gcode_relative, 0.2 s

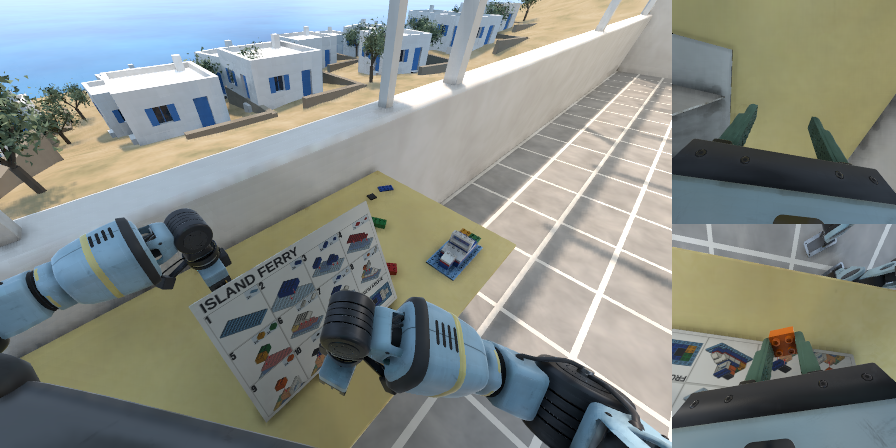R 334 27 91, 1 1 -100, -96 27 -1, 30. L 464 363 86, 0 0 -100, 60 80 0, 72. Base. Head 10 44. Camera 171 15 646, 71 13 -69, 18 -98 0

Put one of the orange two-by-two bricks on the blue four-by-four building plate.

T1 G91 G1 X-0.4 Y0.2 Z40.9 A0.0 B0.0 C0.0 S0.0
